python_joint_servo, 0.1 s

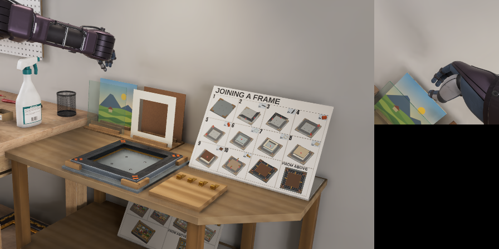R joints 68 46 -76 83 16 -52 71, 684 -261 261, 44 -12 -89, 88 -17 45, 16, tips 13 25 104, 20 54 105, 5 54 105, -8 34 56, -18 33 50. Torso joints 830. Base. Camera -1031 -830 585, 95 13 -29, 15 -99 6
arm.servo_j([1.194, 0.798, -1.330, 1.447, 0.281, -0.900, 1.235])
arm.gripper.move(0.016)
arm.move_thumb(0.013, 0.025, 0.104)
arm.move_index(0.020, 0.054, 0.105)
arm.move_middle(0.005, 0.054, 0.105)
arm.move_ring(-0.008, 0.034, 0.056)
arm.move_little(-0.018, 0.033, 0.050)
torso.move(0.830)
base.move(0.000, 0.000, 0.000)

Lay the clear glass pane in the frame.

arm.servo_j([1.209, 0.769, -1.314, 1.427, 0.404, -1.067, 1.241])
arm.move_ring(-0.009, 0.034, 0.056)
